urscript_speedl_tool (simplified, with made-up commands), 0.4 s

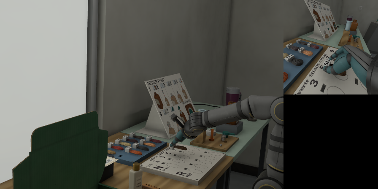R 154 470 1408, -56 76 32, 48 -1 88, 12, tips 13 21 104, 13 55 105, 5 37 53. Base. Camera 521, 1 19 98, 100 -5 0

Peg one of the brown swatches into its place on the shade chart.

speedl(in_tool([-0.023, 0.003, 0.017, 0.00, 0.00, 0.00]), a=5)
rq_move(255)
set_thumb([0.000, 0.000, 0.000])
set_index([0.000, 0.000, 0.000])
set_middle([0.000, 0.000, 0.000])
set_base([0.000, 0.000, 0.000])
